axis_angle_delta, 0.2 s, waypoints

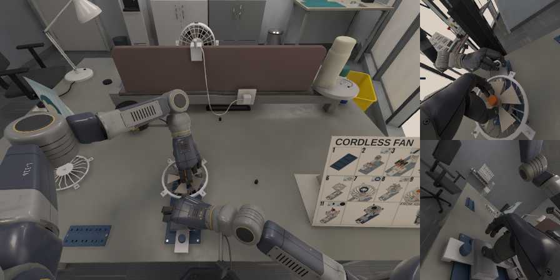R 299 104 52, 21 45 -86, 18 85 49, 29, tips 15 25 124, 24 69 125, 6 69 125, -10 40 66, -21 39 60. L 435 83 95, 0 0 -100, 95 30 0, 31, tips 15 -24 124, 24 -70 125, 7 -70 126, -10 -40 64, -21 -39 59. Base. Head 0 48. Camera 112 -1 622, 67 0 -74, 0 -100 0

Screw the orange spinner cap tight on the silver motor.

right position: 0.0 0.0 -0.7; rotation: -0.95 0.24 0.20 0.4; gripper: 4.2; thumb: 0.1 -1.3 0.2; ring: 0.0 0.0 0.0; little: 0.1 0.0 0.0
left position: -0.1 0.1 0.0; rotation: 0.01 0.00 1.00 24.2; gripper: 3.0; thumb: 0.0 0.0 0.0; index: 0.0 0.0 0.0; middle: 0.0 0.0 0.0; ring: 0.0 0.0 0.1; little: 0.0 -0.1 -0.1
base: 0.0 0.0 0.0
head: -0.1 0.0
